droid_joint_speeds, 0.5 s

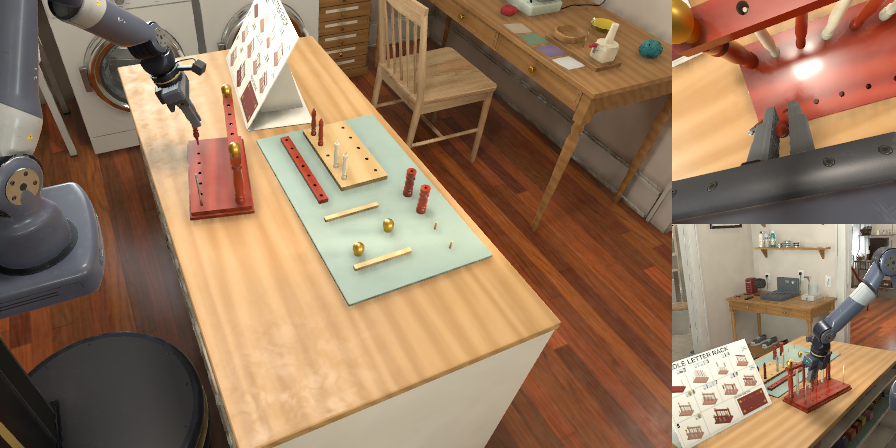R joints -42 36 95 -25 40 73, 447 267 126, 32 -7 -94, -22 -98 0, 12. Torso joints 575. Base. Camera 288 -871 891, 31 63 -71, 91 -40 4

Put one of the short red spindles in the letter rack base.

[0.00, 0.12, 0.02, -0.09, -0.13, 0.09, 1.00, 0.000, 0.000, 0.000, 0.000]
